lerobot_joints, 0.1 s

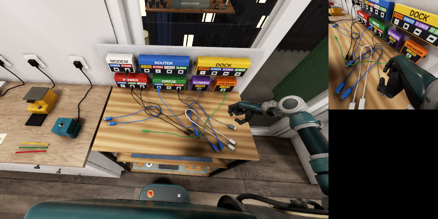R joints 3 56 -4 91 94 -69 -26, 453 -318 88, -22 36 -91, 87 50 -1, 8, tips 18 30 106, 18 63 107, 7 44 74, -10 40 66, -22 39 60. Torso joints 758. Base. Head 3 57. Camera 122 -2 665, 54 3 -84, 5 -100 0
{"j1.pos": 3.3, "j2.pos": 56.3, "j3.pos": -3.8, "j4.pos": 90.7, "j5.pos": 94.1, "j6.pos": -68.6, "j7.pos": -25.9, "grip.pos": 9, "thumb_x.pos": 17.8, "thumb_y.pos": 30.3, "thumb_z.pos": 106.2, "index_x.pos": 18.1, "index_y.pos": 63.5, "index_z.pos": 107.3, "middle_x.pos": 6.5, "middle_y.pos": 43.6, "middle_z.pos": 74.1, "ring_x.pos": -9.9, "ring_y.pos": 40.4, "ring_z.pos": 66.2, "little_x.pos": -21.6, "little_y.pos": 38.8, "little_z.pos": 59.9, "t1.pos": 757.7, "forward.pos": 0.0, "left.pos": 0.0, "turn_left.pos": 0.0, "pan.pos": 2.9, "tilt.pos": 57.3}

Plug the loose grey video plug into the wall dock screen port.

{"j1.pos": 8.5, "j2.pos": 55.4, "j3.pos": -7.3, "j4.pos": 86.7, "j5.pos": 96.4, "j6.pos": -75.6, "j7.pos": -34.6, "grip.pos": 8, "thumb_x.pos": 17.9, "thumb_y.pos": 30.1, "thumb_z.pos": 106.3, "index_x.pos": 18.1, "index_y.pos": 63.6, "index_z.pos": 107.4, "middle_x.pos": 6.5, "middle_y.pos": 43.7, "middle_z.pos": 73.6, "ring_x.pos": -9.9, "ring_y.pos": 40.4, "ring_z.pos": 66.3, "little_x.pos": -20.8, "little_y.pos": 39.1, "little_z.pos": 59.4, "t1.pos": 757.7, "forward.pos": 0.0, "left.pos": 0.0, "turn_left.pos": 0.0, "pan.pos": 2.8, "tilt.pos": 57.3}
